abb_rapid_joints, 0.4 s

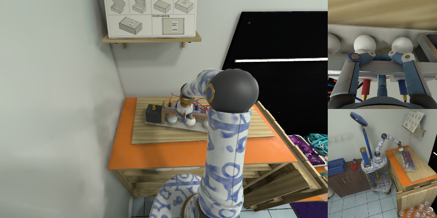R joints 2 24 4 110 -8 32 -42, 550 2 985, 26 -4 -97, 63 77 14, 0, tips 0 -6 133, 5 2 134, -5 2 134. Torso joints 571. Base. Head -3 46. Camera 19 148 1597, 70 -4 -72, -5 -100 0
MoveAbsJ [1.7,23.6,3.8,110.3,-7.8,31.6,-42.3], vmax, fine, tool0;
g_MoveTo 0.0;
Set_thumb [0.0,-6.4,133.0];
Set_index [4.7,1.9,133.6];
Set_middle [-4.9,2.4,133.7];
Set_torso [570.9];
Set_base [0.0,0.0,0.0];
Set_head [-3.0,45.8];

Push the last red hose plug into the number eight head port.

MoveAbsJ [2.6,24.1,4.4,107.8,-7.7,34.4,-44.5], vmax, fine, tool0;
g_MoveTo 19.8;
Set_thumb [0.0,11.6,117.0];
Set_index [-18.3,-11.2,107.6];
Set_middle [18.1,-10.6,107.7];
Set_torso [571.7];
Set_base [-0.1,0.0,0.0];
Set_head [-3.0,45.9];
